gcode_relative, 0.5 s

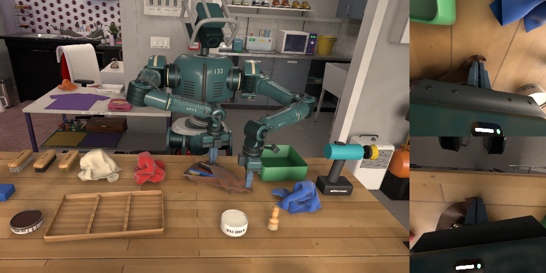R 323 45 14, 0 -1 -100, -30 95 -1, 2. L 517 160 33, -1 0 -100, 100 0 -1, 3. Base. Camera 1350 -55 604, -90 5 -43, 3 100 6

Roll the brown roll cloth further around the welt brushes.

T1 G91 G1 X2.3 Y-9.4 Z22.1 A0.1 B-0.2 C3.2 S0.1
T2 G91 G1 X0.0 Y0.0 Z0.0 A0.0 B0.0 C0.0 S0.0
